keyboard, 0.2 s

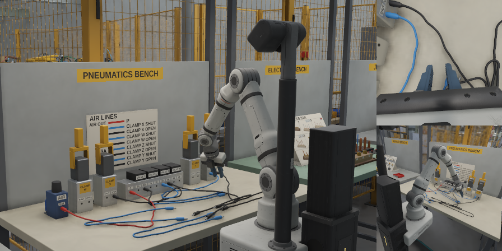R 141 545 2154, 26 87 42, 86 0 -52, 24. Base. Camera 633, 0 15 99, 100 0 0

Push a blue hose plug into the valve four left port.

> a2 f3 s21 e8
